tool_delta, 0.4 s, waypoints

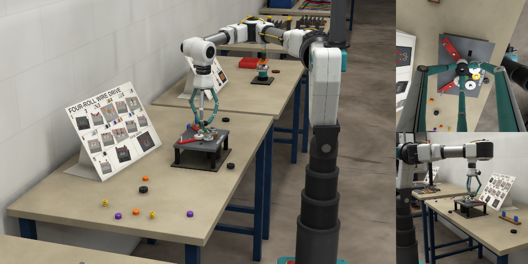R 16 782 2212, -1 100 0, 79 1 -61, 30, tips 0 -21 199, 19 11 199, -19 11 200. Base. Camera 927, 0 35 94, 100 1 0

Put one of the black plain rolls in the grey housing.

R501499509500500500485t500511497i488493496m515490495 B500500500
